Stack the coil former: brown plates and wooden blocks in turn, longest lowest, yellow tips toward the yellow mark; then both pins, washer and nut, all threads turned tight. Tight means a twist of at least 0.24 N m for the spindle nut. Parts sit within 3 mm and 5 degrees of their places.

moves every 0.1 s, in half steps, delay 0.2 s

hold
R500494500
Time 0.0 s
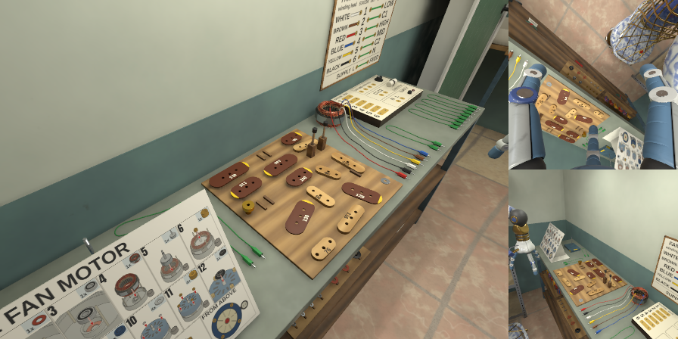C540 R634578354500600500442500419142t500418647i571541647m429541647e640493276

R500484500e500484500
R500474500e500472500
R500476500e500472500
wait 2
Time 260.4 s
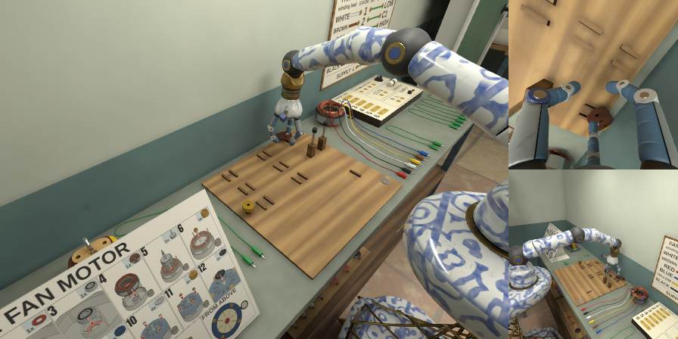C540 R529641455496599489432505573071t500469647i526515647m440535647e581550404

R501510498
R502510501m498501500
R502508501
R500508500
R500500500m498500500
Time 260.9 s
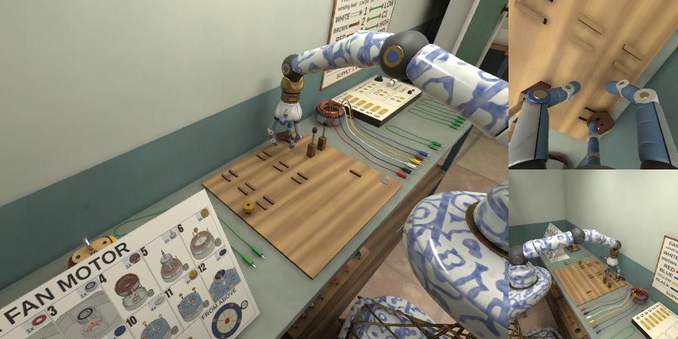C540 R529643455496599489432505573072t500469647i526515647m438536647e581552405

hold
hold
Rm499501500
Rm499501500
Rm499501500
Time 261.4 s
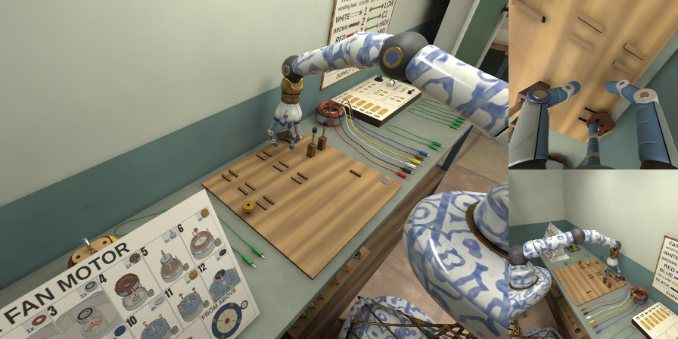C540 R529644455496599490432505573074t500469647i526515647m435537647e581552405

Rm499501500
R503500495m499501500
R510500489m498501500
R514500485
R515502483m498500500
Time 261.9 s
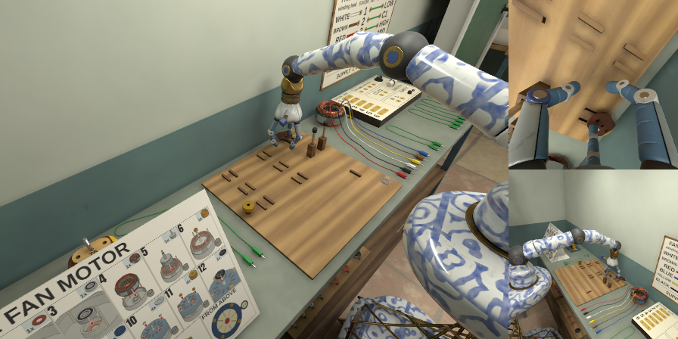C540 R529644455496599490432505573076t500469647i526515647m433539647e582549404

R514502482m499500500
R513500484m501500500
R510500489m501500500
hold
hold
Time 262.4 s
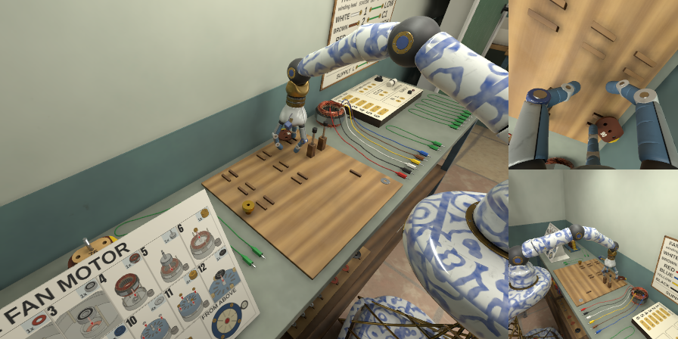C540 R533644450496599490432505573077t500469647i526515647m432539647e584543404

Rt500504499i502501499m499500499
Rt500503500i503502500m504498501
Rt500505500i504502501
Rt500507498i504502501m504498502
Rt500507498i504502501m504497502
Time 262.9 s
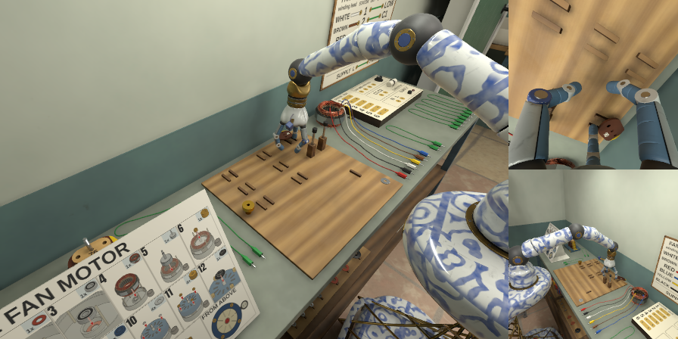C540 R534644450496599489432505573075t500473647i529516647m434538647e584543404

Rt500507497i503502500m504497501
Rt500506497i503502500m504498501
Rt500506497
Rt500505498i503502500m503499501
Rt500504499i503502500
